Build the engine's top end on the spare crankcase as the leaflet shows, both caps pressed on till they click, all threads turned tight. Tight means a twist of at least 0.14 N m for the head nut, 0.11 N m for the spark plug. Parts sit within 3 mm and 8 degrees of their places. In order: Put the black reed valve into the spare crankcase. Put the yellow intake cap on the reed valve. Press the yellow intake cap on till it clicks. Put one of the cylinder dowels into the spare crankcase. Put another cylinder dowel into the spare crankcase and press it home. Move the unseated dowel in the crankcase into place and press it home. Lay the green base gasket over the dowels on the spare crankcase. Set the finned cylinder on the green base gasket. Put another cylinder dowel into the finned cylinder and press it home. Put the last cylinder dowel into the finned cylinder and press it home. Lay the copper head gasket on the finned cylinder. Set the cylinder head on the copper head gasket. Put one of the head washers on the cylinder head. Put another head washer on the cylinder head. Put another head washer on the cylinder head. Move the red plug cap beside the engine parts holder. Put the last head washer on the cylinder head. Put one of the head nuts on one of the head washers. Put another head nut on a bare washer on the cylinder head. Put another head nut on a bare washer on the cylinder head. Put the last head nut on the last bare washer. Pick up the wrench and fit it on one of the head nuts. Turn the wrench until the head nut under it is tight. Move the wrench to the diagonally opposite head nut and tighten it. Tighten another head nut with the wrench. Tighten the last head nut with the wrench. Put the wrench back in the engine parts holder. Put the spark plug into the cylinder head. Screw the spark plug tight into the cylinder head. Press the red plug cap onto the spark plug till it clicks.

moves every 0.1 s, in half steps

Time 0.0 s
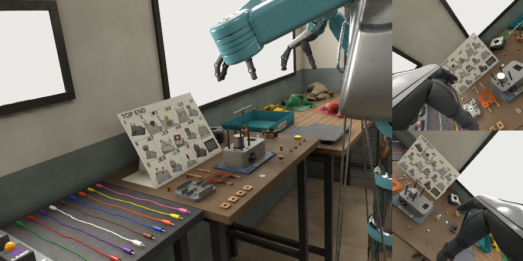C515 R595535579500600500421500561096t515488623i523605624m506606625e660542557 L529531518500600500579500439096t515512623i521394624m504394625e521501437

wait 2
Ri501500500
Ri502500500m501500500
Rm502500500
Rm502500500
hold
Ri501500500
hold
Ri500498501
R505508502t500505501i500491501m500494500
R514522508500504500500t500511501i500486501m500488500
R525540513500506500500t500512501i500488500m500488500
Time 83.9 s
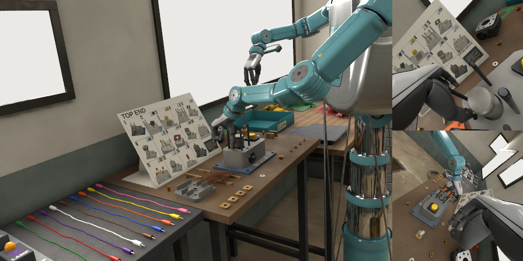C515 R557555617500600500432500427003t512533619i526553626m505550626e634500670 L516600561500600500579500438040t515491624i515416625m506456575e574536487

Rt504530488i494484493m499485490 Lt499499500
Rt508543474i492476486m498478483
Rt506534479i494483490m498482486
Rt504526484i496490495m497485490 L499502502
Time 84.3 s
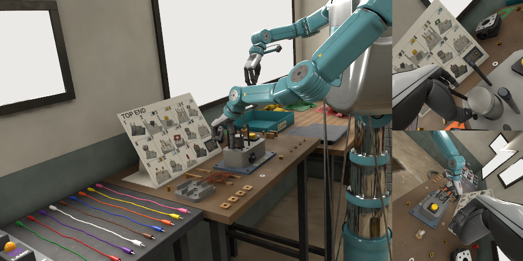C515 R557555617500600500432500427000t514544618i522544623m506547623e634500670 L516600561500600500579500438040t515491624i515416625m506456575e574536487

Rt503520488i498491496m497488493 L501508503
Rt502513492i501493498m498491496 L501510503t500500501
Rt501507495i504495498m497495498
Rt500500498i505500500m496499500 L501506503
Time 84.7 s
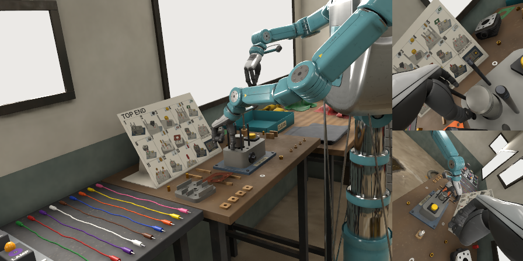C515 R557555617499600500432500427000t514543617i524545624m506548624e634500670 L516601561500600501578501438040t514491625i515416625m506456575e575536487

Rt498492501i502507502m497503502 Lt501499500
Rt498488503i502508503m501505503
Rt499490503i501505502m501504502
Rt502511497i497493498m500494496
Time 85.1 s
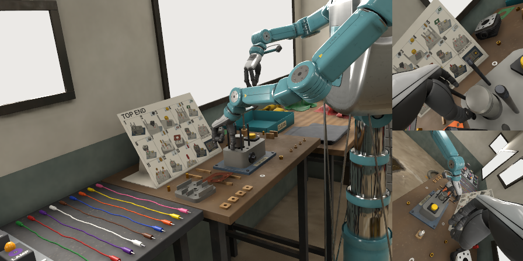C515 R557555617500600500432500427004t512533620i526552626m505551626e634500670 L516601561500600501578501438040t514491625i515416625m506456575e575536487

Rt505533484i493481491m498483488 L500508504t502498500
Rt508543474i492476486m498478483 L500514504
Rt506533478i495482488m497482486
Rt505527483i498486492m496486490
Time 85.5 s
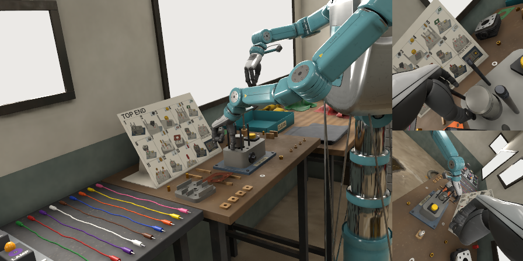C515 R557555617499600500432500427000t514544618i521545623m507547623e634500670 L516601561500600501578501438041t514492624i515416625m506456575e575536487

Rt503521487i499490495m497489493
Rt502514492i500494498m497493497 Lt503497500
Rt501507495i504496499m496496498 Lt503496500
Rt501500498i506499500m498499500 L501516503
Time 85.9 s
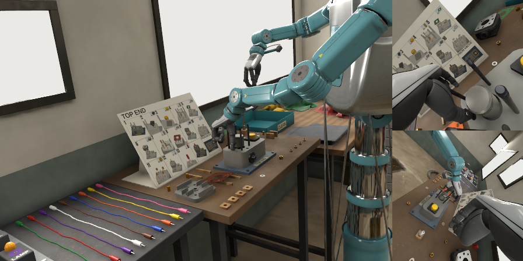C515 R557555617499600500432500427000t513544616i524546624m502547623e634500670 L516601561500600501578501438041t514492624i515416625m506456575e575536487

Rt499492502i503505502m502503503 L500520504
Rt499487504i502507503m502505504 L500524504
Rt499489504i501505502 Lt504495500
Rt501509498i498494498m500495497 L501524503
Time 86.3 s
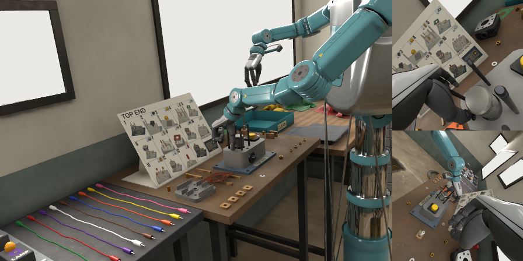C515 R557555616499600500432500427004t512533620i526552626m504551627e634500670 L516601561500600501578501438041t514493624i515416625m506456575e575536488

Rt505532486i494483492m499484489 Lt505494501
Rt508544473i492476486m498477482
Rt506533478i495482488m498482486 L501524503t505493501
Rt505527483i498486491m496485489 L502528505
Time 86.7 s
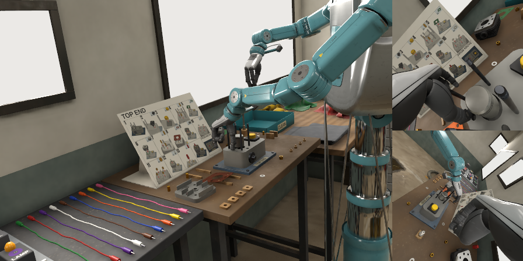C515 R557555616499600500432500427000t512545617i521543622m507549624e634500670 L516601561500600501578501437041t514492624i515416625m506456575e575536488

Rt504520488i499492496m496488492 L505534509t506493501
Rt503513493i501496499m497491495 L504534511t506492501
Rt502506496i503498500m496494497 L503534508
Rt502498500i505500501m498498500 Lt509491501
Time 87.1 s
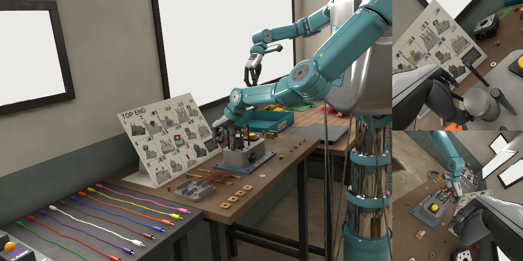C515 R558554616499600500432500427000t513545617i524545624m502548624e634500670 L517601562499600501578501437042t510493624i515416625m506456575e575536489

Rt500491502i502506502m503502502 Lt511491501
Rt499487503i502507502m502504502 Lt512490501
Rt499490503 L500536504
Rt502509498i498495499m500494497 L501538507t511489501
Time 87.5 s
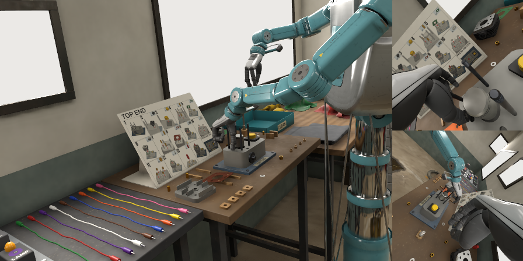C515 R558554616499600500432500427003t512533620i526552626m505552626e634500670 L517601562499600500578501437042t510493624i515416625m506456575e575536489

Rt505531486i494484492m499483489 L503540508
Rt508543474i491477487m498477483 Lt512488501
Rt506534478i496481488m498482486 Lt513487501
Rt505528483i500484491m497485490 L499538502t513486501
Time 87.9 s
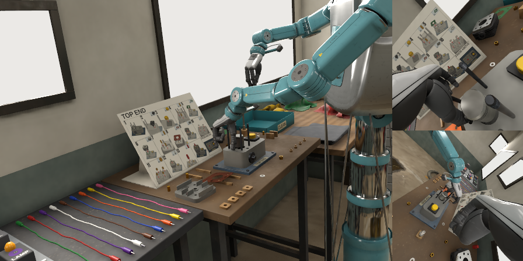C515 R558554617499600500432500427000t514544618i521546623m506547623e634500670 L517601563499600499578500437043t508494623i515416625m506456575e575536490

Rt503521487i499489494m497489493 Lt514484501
Rt502514491i500493497m499492495 L498536499
Rt501507495i503495499m497496498 L498524495t515482501e500504491
Rt500500499i505500501m496499500 L497508488
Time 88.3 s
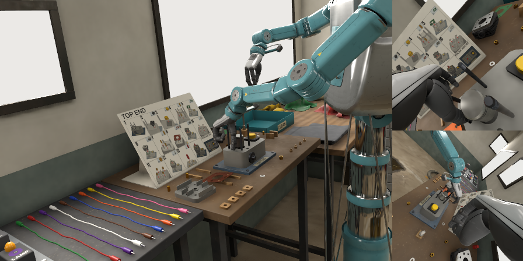C515 R558555617499600500432500427000t514543617i524546624m505548624e634500670 L517601563499600497578499438041t510492624i515416625m506456575e575535490

Rt499492501i502505502m498502502 L495490487t514482501
Rt499488503i502507502m501505503 L495474487
Rt499494502i500502501m501502502 L496462494
Rt502518493i496490495m499490494 L499460497t501498499
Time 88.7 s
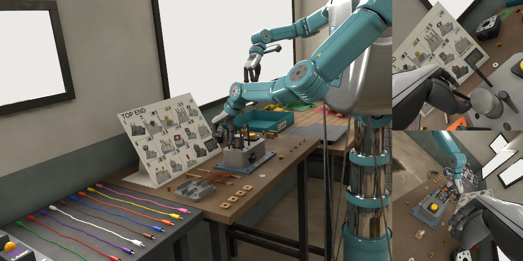C515 R557555617500600500432500427001t513535619i525551626m505551626e634500670 L516596560500600500578500438025t522477625i515416625m506456575e573536485

Rt506538480i493479489m498480486 L501474503t499503499
Rt507539476i493479487m500480484 L500490500t498506499
Rt505526484i495485491m500486490 Lt497507500
Rt503517489i497486493m498488492 Lt495510500
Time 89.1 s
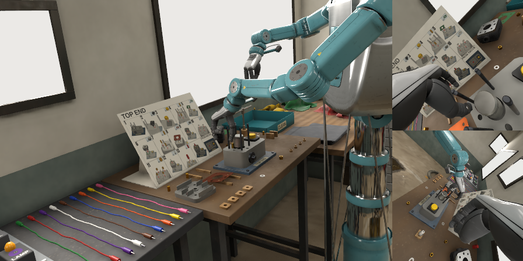C515 R557555617500600500432500427000t516550615i523547624m506545622e634500670 L516593561500600500579500438032t519483624i515416625m506456575e573535484

Rt501510493i498490496m498492495 Lt495509500
Rt499504496i500493498m498495498
Rt497498499i500497499m497500501
Rt496491502i499502501m498503503 L506508501
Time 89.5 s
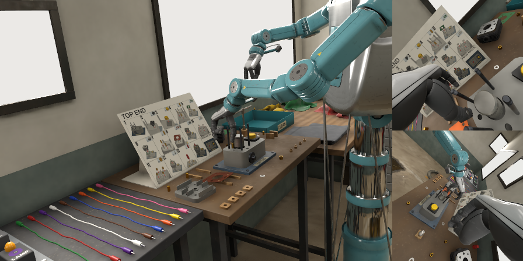C515 R557555617500600500432500427000t515548615i526546624m504544622e634500670 L516593561500600500579500438039t515490624i515416625m506456575e573535484

Rt497485504i501507502m501507504 L511518500
Rt497485504m501507504 L513522499
L509520500
Rt500510497i498495498m500494496 L500516500
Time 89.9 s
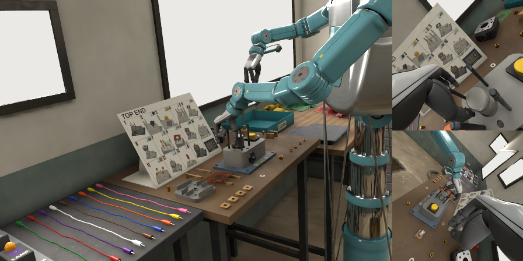C515 R557555617500600500432500427002t512533619i525549625m505551627e634500670 L519597560500600500579500438039t515490624i515416625m506456575e574537484

Rt504532486i495486493m499484488 L492512499
Rt508543475i493480488m498478483 L487508501
Rt507533481i497485491m498483488 L487506501
Rt507525486i501489494m497486491
